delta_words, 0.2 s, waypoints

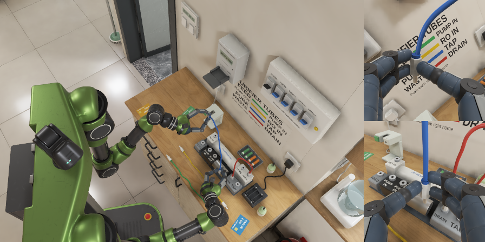R 150 1474 554, 39 31 87, 92 -17 -36, 6, tips 0 -11 144, 12 11 147, -12 12 147. L 99 1308 735, 97 -2 22, 19 62 -76, 5, tips 0 -1 137, 12 -23 148, -12 -23 148. Base. Camera 2511, -1 87 49, 100 1 0

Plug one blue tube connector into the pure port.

R right 36 up 44 near 22 tipnear 2 cw 1 tipright 9 close 6t500521490i500480491m500481492 L right 14 down 49 near 43 tipnear 6 cw 1 tipleft 3 close 5t500487492i500522492m500521493 B500500500
